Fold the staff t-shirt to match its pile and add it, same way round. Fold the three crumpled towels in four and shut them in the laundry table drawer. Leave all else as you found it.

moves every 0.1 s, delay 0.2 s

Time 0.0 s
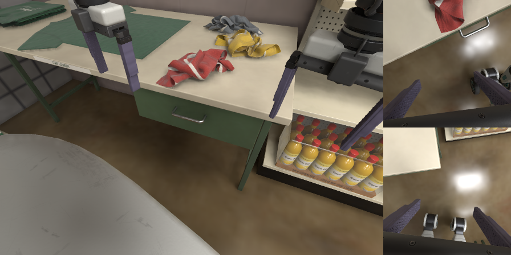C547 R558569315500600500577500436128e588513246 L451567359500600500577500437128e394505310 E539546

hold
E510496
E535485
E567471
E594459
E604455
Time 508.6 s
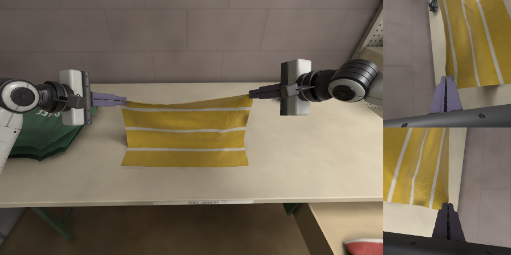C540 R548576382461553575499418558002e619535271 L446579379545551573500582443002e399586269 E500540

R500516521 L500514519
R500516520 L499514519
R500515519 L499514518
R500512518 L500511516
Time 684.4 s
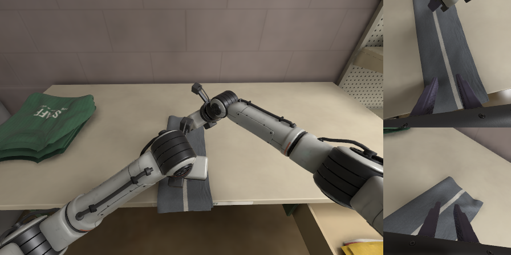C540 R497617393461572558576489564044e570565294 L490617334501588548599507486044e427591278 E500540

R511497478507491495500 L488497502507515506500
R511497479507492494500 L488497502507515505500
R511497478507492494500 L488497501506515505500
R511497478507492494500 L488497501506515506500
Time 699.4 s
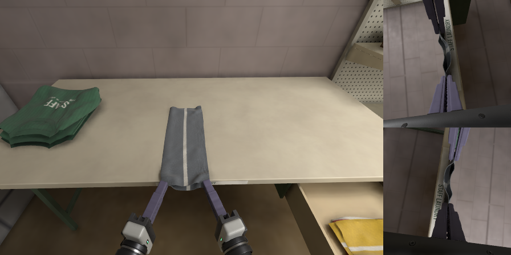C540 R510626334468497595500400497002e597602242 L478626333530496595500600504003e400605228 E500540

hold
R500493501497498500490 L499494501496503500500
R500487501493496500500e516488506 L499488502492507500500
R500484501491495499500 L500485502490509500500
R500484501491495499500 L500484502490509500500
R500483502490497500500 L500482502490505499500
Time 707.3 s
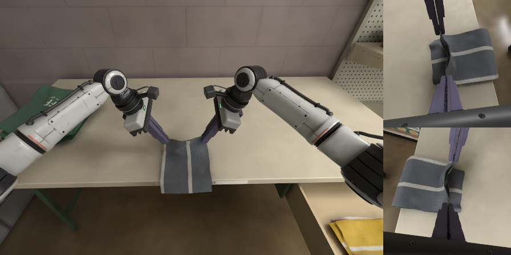C540 R510611367462591515498483599002e576562294 L477611366540590516502517401003e412564292 E500540

R500507506498500500500 L499507506498499500500
R500507506498501499500 L500507506498499500500
R501507506498501499500 L499508506498500500500
R500509506497500500500 L499509506497500500500
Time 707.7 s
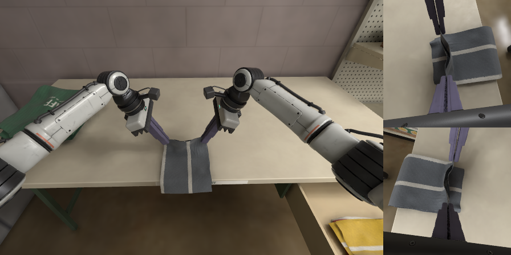C540 R510615369462592512498487599002e571561296 L477615369540590514503514401003e416564293 E500540

R500510506497500500500 L500509506497500500500
R500510506497500500500 L500510507497500500500
R500509506497500500500 L500509506497500500500
R500506503 L500506503
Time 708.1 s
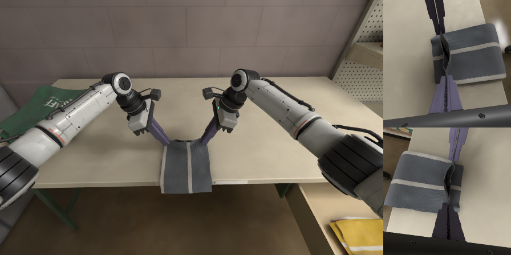C540 R511619372462592507498491600002e564558297 L477619371541591509502509400003e422562295 E500540

hold
hold
R500500500
hold
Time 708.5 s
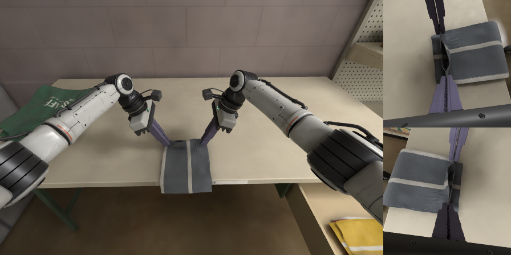C540 R510620373462592506498493600002e561557298 L477620372541591508502507400003e425562296 E500540

R500500500499500500500
R500500500499500500520 L500500500500500500519
hold
hold
hold
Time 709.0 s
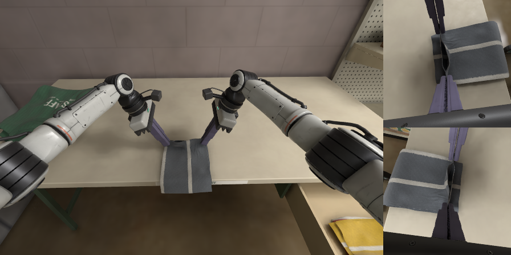C540 R511620373462592505498493600002e560557298 L477620372541591508502508400003e424562296 E500540

hold
hold
hold
hold
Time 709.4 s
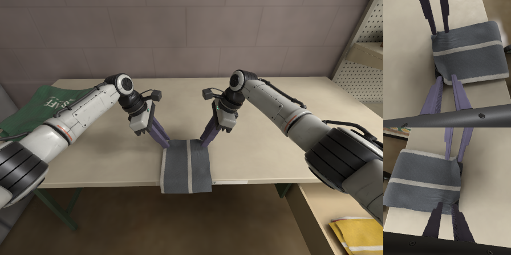C540 R511620373462592505498494600022e560557298 L477620372541591508502508400022e424562296 E500540

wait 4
R501496503 L499496503
R503492506501500500500 L497491506
R504490507 L496490507499500500500
R505490507 L496491507
R505488506 L495489506
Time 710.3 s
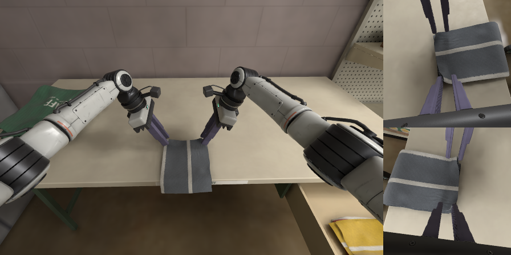C540 R512618375462592506498493600022e558554299 L476618374541591507502507400022e427558297 E500540

R506487504 L493487504
R507487503 L492486503
R509486503 L491486502
R512483499 L488483498
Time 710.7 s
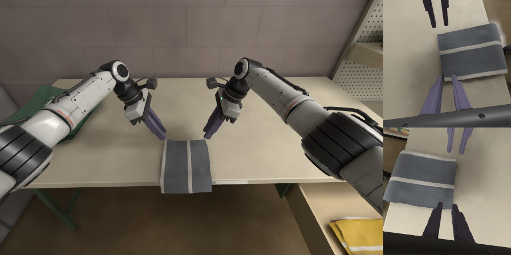C540 R514612377462592506498493600022e557549299 L473612376541591507502507400022e428554299 E500540

R515479495 L485479495
R517478493 L484478492
R516480493 L485479492
R510488495 L490488495
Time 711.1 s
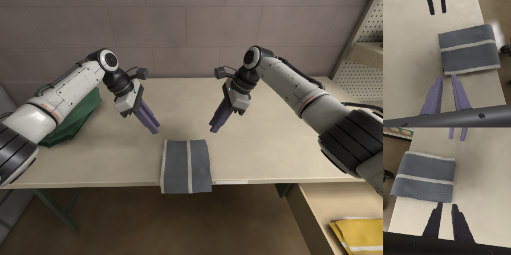C540 R520603375463592506498492600022e566549299 L467603374541591507502507400022e421553298 E500540

hold
hold
R499500500
hold
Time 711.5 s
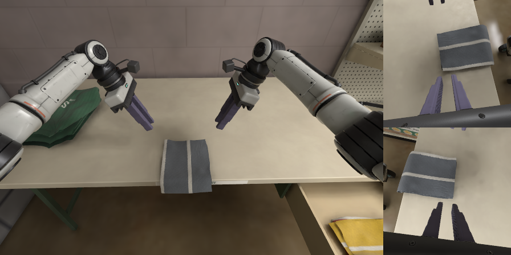C540 R523600374462592506498493600022e570549299 L465600373541591507502507400022e418552297 E500540

hold
R498500495504500499536e520508494
R497501488508501498500e535519489
R497502484510501499500
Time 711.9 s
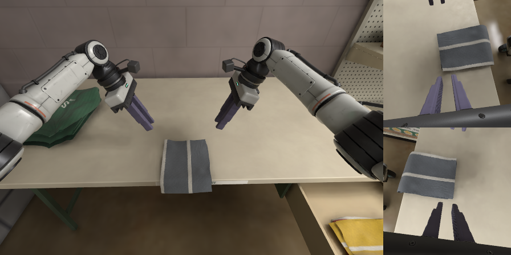C540 R523600374463592507498492600022e570549299 L465600373541591507502507400022e418552297 E500540

R495500481512501499500 L500500500
R493500477514500498500
R493500475515500498500
R493500474516500498500
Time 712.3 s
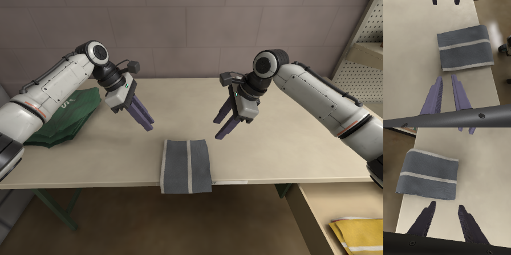C540 R521601365466590527499472596058e589560291 L465601373541591507502507400022e418552297 E500540

R492499474516500498500
R491499474516500498500
R492499474516501498500
R493499473515501498500
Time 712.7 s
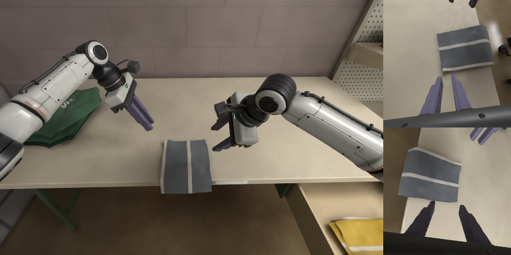C540 R517600354470582549499448586058e599567283 L465600373541591507502507400022e418552297 E500540

R492503476515500499500
R490509480515501499500
R489512481514501499500
R489511481514501499500
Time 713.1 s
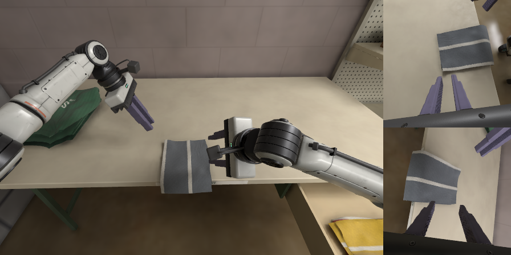C540 R514602343473569567499430571058e602574276 L465600373541591507502507400022e418552297 E500540

R489511482514501499500
R489511482515502500500
R489511481515502500500
R489510481515502499500
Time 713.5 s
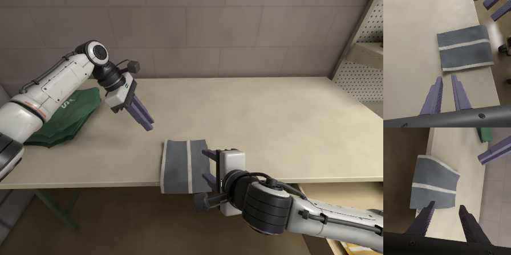C540 R509607335475553581499416554058e599584270 L465600373541591507502507400022e418552297 E500540

R489510481515501499500
R490510481515501499500e489519485
R491515485515502499500e488517486
R491523491515502500500e486517486
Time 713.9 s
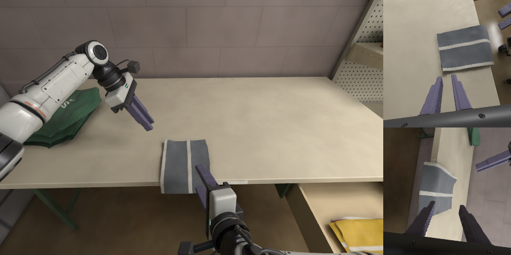C540 R504612326477533591499406534058e594594263 L465600373541591507502507400022e418552297 E500540

R491527494515501500500
R491527494515501500500
R491527494515501500500
R491528494515501500500
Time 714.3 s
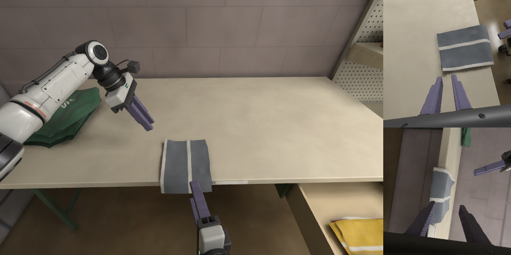C540 R500623322480512597500401512058e587601257 L465600373541591507502507400022e418552297 E500540

R494519495510501500500
R498507498504500500500
hold
hold
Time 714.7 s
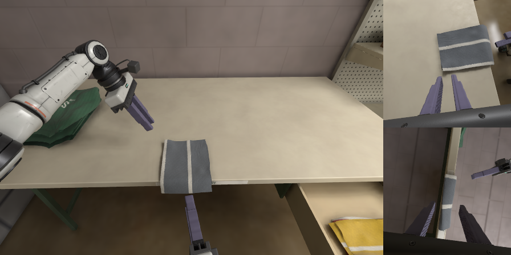C540 R497631320481496598500400496058e580606253 L465600373541591507502507400022e418552297 E500540

R499500506
R498500513
R497500515
R497500514e495497509
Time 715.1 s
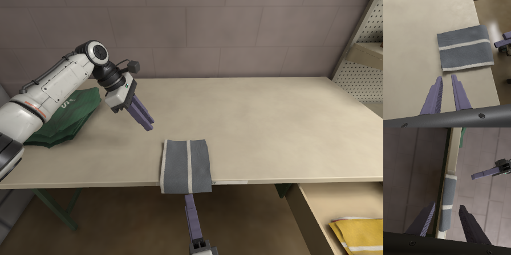C540 R497631323481496598500400496058e579605255 L465600373541591507502507400022e418552297 E500540

R497499514
R497499515500500500500
R498500515501501500500
R498500513
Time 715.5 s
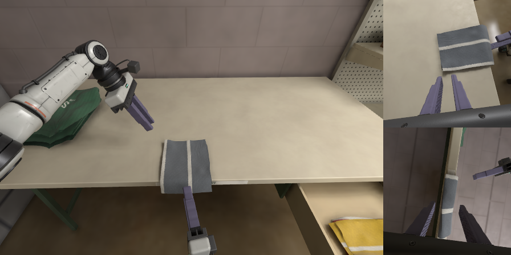C540 R495631330481496598500400496058e577604258 L465600373541591507502507400022e418552297 E500540

R498500508
hold
hold
hold
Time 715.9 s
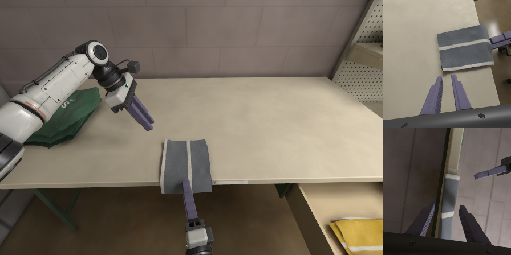C540 R495631333481495598500400495058e576604259 L465600373541591507502507400022e418552297 E500540

R501499499
R501496499500499500500
R500495499
R499495499
R500495499
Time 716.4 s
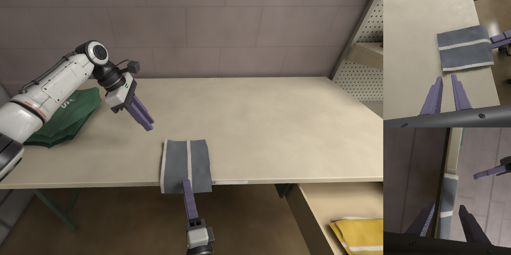C540 R495630333481495598500400495058e577604259 L465600373541591507502507400022e418552297 E500540

R501494499
R501495498
R500495497
R500495497
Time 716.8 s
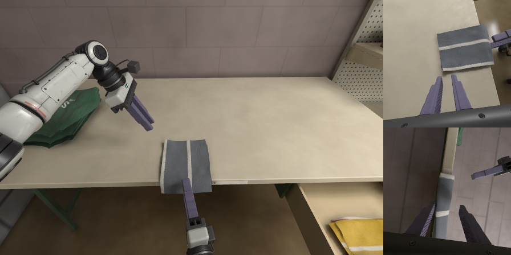C540 R495627332481495598500400495058e578603259 L465600373541591507502507400022e418552297 E500540

R500495498
R500495499
R499495499499500500500
R500494500
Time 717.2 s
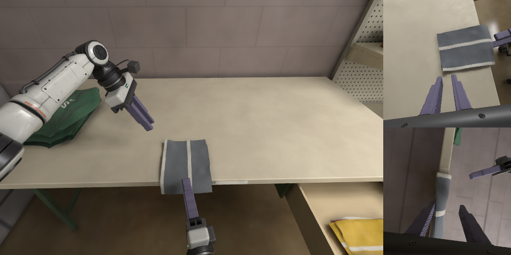C540 R495625331481495598500400495058e579603259 L465600373541591507502507400022e418552297 E500540

R500494500
R500495501499500501500
R500496503
R500496503499500500500
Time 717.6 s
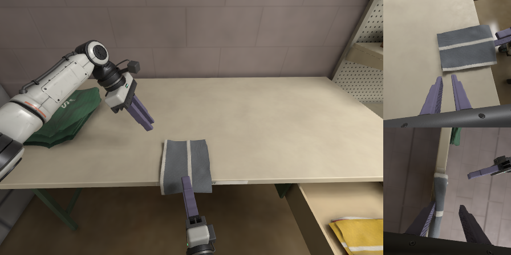C540 R495623331481497598500400497058e579603259 L465600373541591507502507400022e418552297 E500540

R500495503
R500495504
R500497503
Re500497504
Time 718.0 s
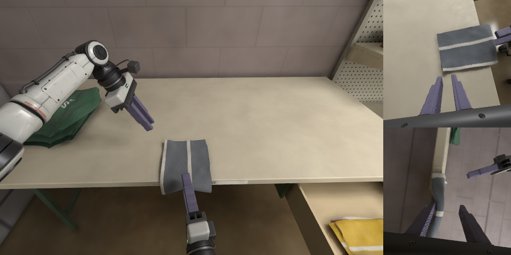C540 R495621333481498598500400498058e580602260 L465600373541591507502507400022e418552297 E500540

hold
R500500500499500500500
hold
R500500500500500500500
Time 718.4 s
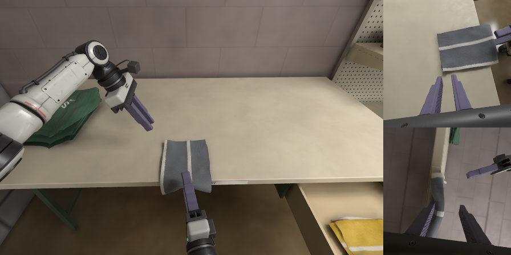C540 R495621333481499598500400499058e580601261 L465601373541591507502507400022e418552297 E500540

hold
R500500500500500500496
hold
hold
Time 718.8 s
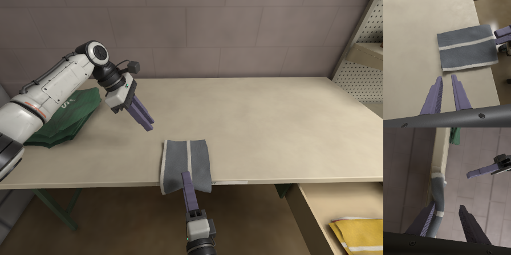C540 R495621333481499598500400499058e580601261 L465601373541591507502507400022e418552297 E500540

R500500500500500500496
hold
R500500500500500500496
hold
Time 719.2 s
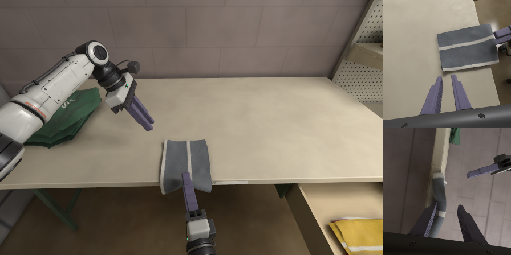C540 R495621333481499598500400499050e580601261 L465601373541591507502507400022e418552297 E500540

R500500500500500500496
hold
R500500500500500500496
hold
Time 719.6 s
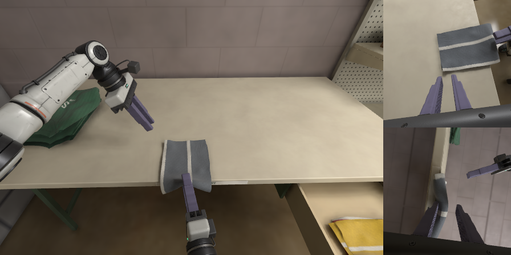C540 R495621333481499598500400499042e580601261 L465601373541591507502507400022e418552297 E500540

R500500500500500500496
hold
R500500500500500500496
hold
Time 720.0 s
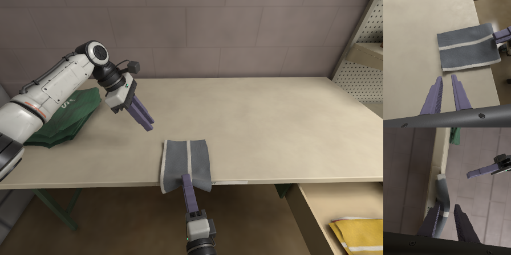C540 R495621333481499598500400499034e580601261 L465601373541591507502507400022e418552297 E500540

R500500500500500500496
hold
R500500500500500500496
hold
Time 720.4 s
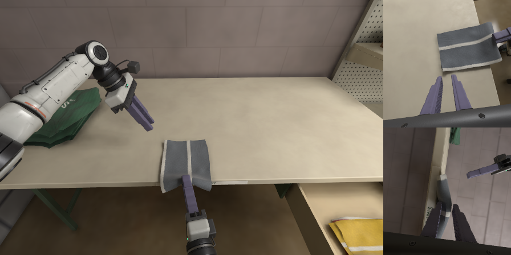C540 R495621333481499598500400499026e580601261 L465601373541591507502507400022e418552297 E500540

R500500500500500500496
hold
R500500500500500500496
hold
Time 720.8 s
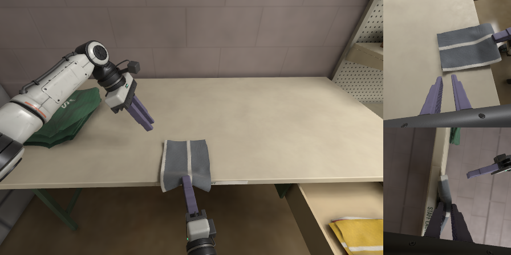C540 R495621333481499598500400499018e580601261 L465601373541591507502507400022e418552297 E500540

R500500500500500500496
hold
R500500500500500500497
hold
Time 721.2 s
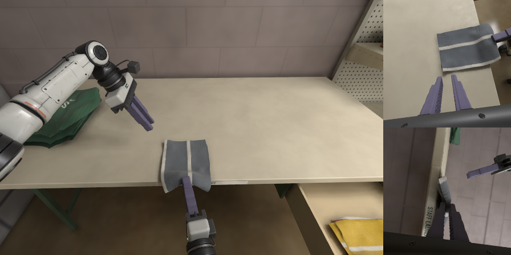C540 R495621333481499598500400499010e580601261 L465601373541591507502507400022e418552297 E500540

R500500500500500500497
hold
hold
hold
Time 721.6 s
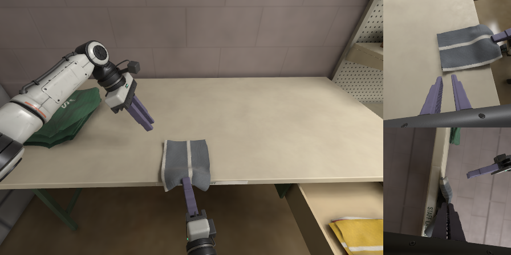C540 R495621333481499598500400499003e580601261 L465601373541591507502507400022e418552297 E500540

hold
R500501500500500500506
R500502501
R500503501
R500503500
R500502500
R500502500
